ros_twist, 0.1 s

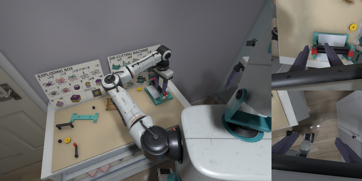R 380 -221 256, 0 0 -100, 2 -100 0, 128. L 479 174 145, 0 0 -100, 78 63 0, 53. Base. Camera -136 272 784, 68 6 -73, 3 -100 -6

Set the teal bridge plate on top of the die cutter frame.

right_twist: {linear: {x: 0.000, y: 0.000, z: 0.000}, angular: {x: 0.00, y: 0.00, z: 0.00}}
right_gripper: {position: 0.128}
left_twist: {linear: {x: -0.040, y: 0.156, z: 0.004}, angular: {x: 0.00, y: -0.01, z: 0.77}}
left_gripper: {position: 0.053}
cmd_vel: {linear: {x: 0.000, y: 0.000}, angular: {z: 0.00}}
